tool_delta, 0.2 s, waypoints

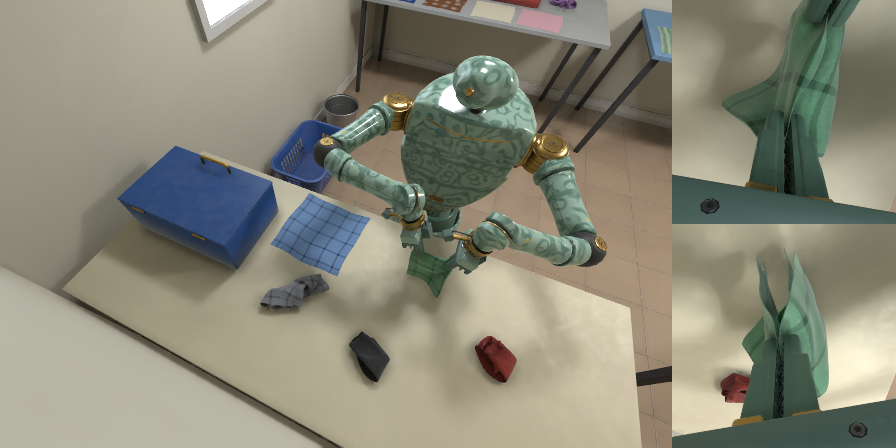R 266 816 454, 35 91 -25, 42 9 90, 3. L 341 816 409, -25 97 5, 42 6 91, 3. Base. Camera 960, 1 83 56, 100 -1 0

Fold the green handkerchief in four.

R500468501512500494501 L499468501513499503501 B500500500
